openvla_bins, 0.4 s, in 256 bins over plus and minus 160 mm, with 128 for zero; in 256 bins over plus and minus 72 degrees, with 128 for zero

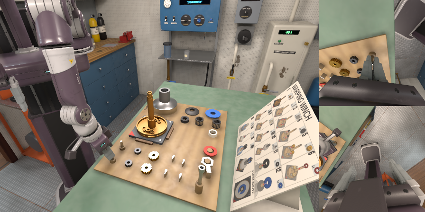R -431 15 482, 3 85 53, -87 29 -41, 94. L -185 180 655, 23 71 67, -69 -36 63, 8. Base. Camera 548, -3 -85 -53

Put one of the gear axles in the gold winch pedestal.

128 128 128 128 128 128 255 136 98 120 128 128 128 0 128 128 128
